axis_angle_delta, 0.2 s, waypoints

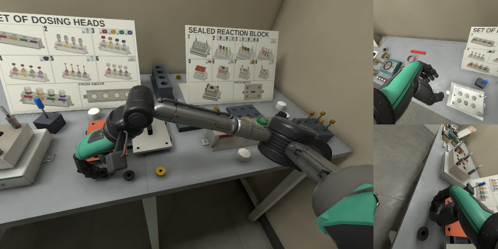R 450 23 19, 0 0 -100, 39 92 0, 19, tips 15 31 123, 24 65 125, 6 65 125, -9 41 57, -21 41 52. L 616 381 336, -5 -36 -93, -84 -48 23, 44, tips 15 -17 124, 21 -76 125, 4 -76 125, -12 -76 122, -28 -78 110. Base. Head -26 30. Camera 182 -39 390, 64 -38 -67, -43 -90 10

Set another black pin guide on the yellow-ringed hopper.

right position: -0.1 0.0 2.1; gripper: 0.5; thumb: 0.1 0.9 -0.2; index: -0.1 -0.6 -0.2; middle: 0.0 -0.5 -0.2; ring: -0.1 0.1 -0.1; little: 0.0 0.0 0.0
left position: 0.0 0.0 0.0; gripper: 4.4; thumb: 0.0 0.1 0.0; middle: 0.0 0.0 0.0; ring: 0.0 0.0 0.0; little: 0.0 0.0 0.0
base: 0.0 0.0 0.0
